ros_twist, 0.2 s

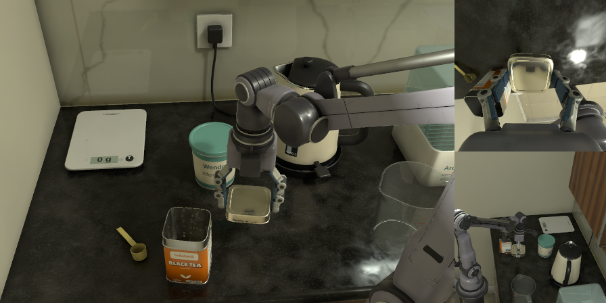R 313 -71 99, 0 0 -100, -82 -57 0, 81. Camera -45 426 714, 49 -60 -63, -77 -64 1

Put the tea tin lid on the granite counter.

twist: {linear: {x: -0.008, y: -0.017, z: -0.204}, angular: {x: 0.00, y: 0.00, z: 0.00}}
gripper: {position: 0.071}
